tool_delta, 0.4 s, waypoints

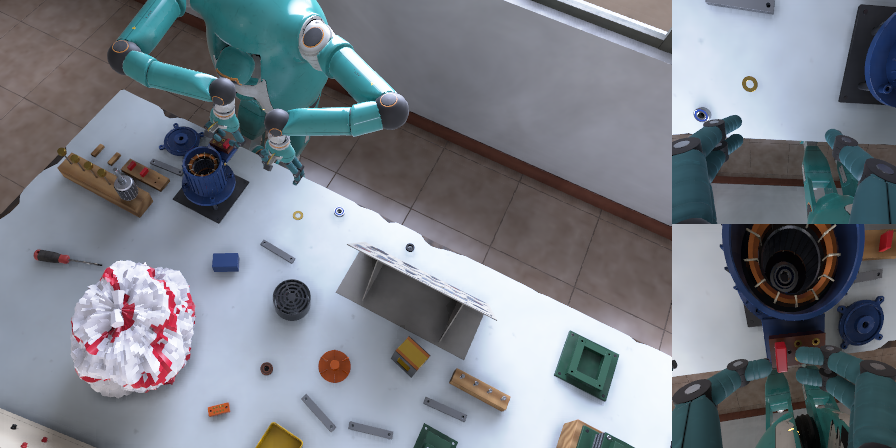R -286 1356 984, -10 99 3, -86 -10 51, 23, tips 0 -21 129, 12 19 130, -12 19 130. L -113 1377 892, -1 100 0, -88 -1 47, 91, tips 0 55 145, 12 -54 146, -12 -54 147. Base. Camera 1529, 3 89 46, 100 -4 0

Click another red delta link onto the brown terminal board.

R526537466502499499501t500500500i500501500m500501500 L500500500499499500501t500500500i500500500m500500500 B500500500
